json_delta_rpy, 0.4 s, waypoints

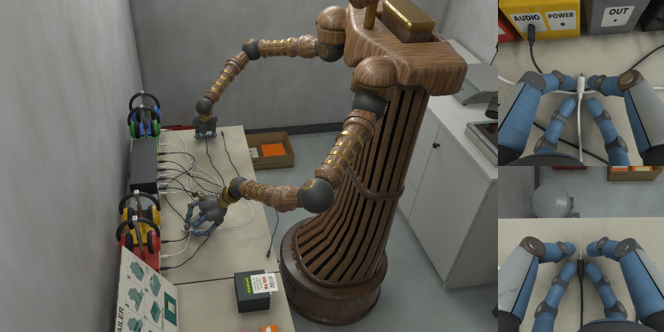R 657 -409 25, 0 -50 -87, -70 62 -35, 30, tips 0 -25 179, 25 0 179, 0 24 178, -24 -1 179. L 758 263 36, 69 -7 -72, 44 -75 50, 34, tips 0 27 179, 26 0 179, 0 -27 179, -27 0 179. Base. Camera 723 1539 1381, -12 -76 -63, -99 15 1

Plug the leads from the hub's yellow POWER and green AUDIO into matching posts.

{"right": {"position": {"x": 0.7, "y": 0.5, "z": -4.0}, "rotation": {"roll": 0.0, "pitch": 0.0, "yaw": 0.1}, "grip": 0.11, "thumb": {"thumb_x": 0.0, "thumb_y": 5.0, "thumb_z": 0.0}, "index": {"index_x": -5.0, "index_y": 0.0, "index_z": 0.0}, "middle": {"middle_x": 0.1, "middle_y": -4.3, "middle_z": -0.1}, "ring": {"ring_x": 4.1, "ring_y": 0.7, "ring_z": -0.1}}, "left": {"position": {"x": -0.1, "y": -0.1, "z": 0.1}, "thumb": {"thumb_x": 0.0, "thumb_y": -0.5, "thumb_z": -0.5}, "index": {"index_x": 0.1, "index_y": 0.0, "index_z": -0.3}, "middle": {"middle_x": 0.3, "middle_y": 0.2, "middle_z": -0.3}, "ring": {"ring_x": 0.3, "ring_y": 0.3, "ring_z": -0.3}}, "base": {"forward": 0.1, "left": 0.0, "turn_left": 0.0}}
